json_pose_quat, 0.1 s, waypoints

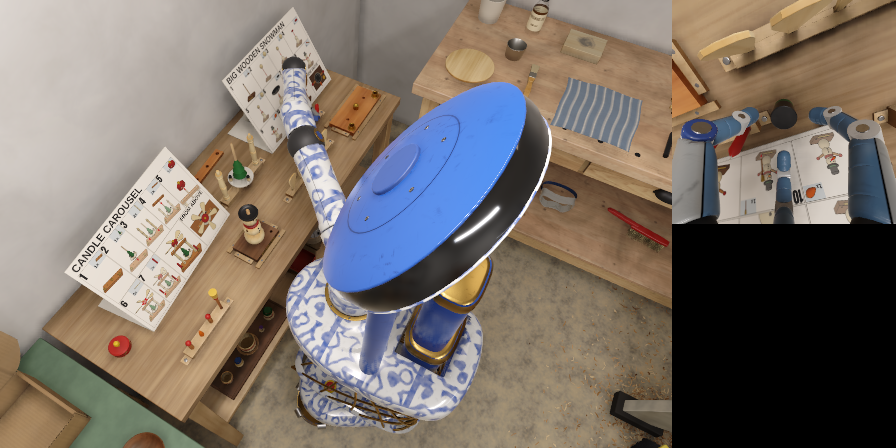R 516 -461 64, 0 0 -100, 78 63 0, 65, tips 0 -41 147, 35 20 147, -36 20 146. Base. Camera -130 453 1281, 25 -45 -86, -87 -48 0
{"arm": {"position": [0.516, -0.461, 0.064], "rotation": [0.002, -0.431, -0.902, -0.001], "gripper": 0.065, "thumb": [0.000, -0.041, 0.147], "index": [0.035, 0.020, 0.147], "middle": [-0.036, 0.020, 0.146]}, "base": [0.000, 0.000, 0.000]}

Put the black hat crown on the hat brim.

{"arm": {"position": [0.516, -0.461, 0.063], "rotation": [-0.002, -0.425, -0.905, 0.000], "gripper": 0.058, "thumb": [0.000, -0.036, 0.147], "index": [0.031, 0.017, 0.147], "middle": [-0.031, 0.017, 0.146]}}
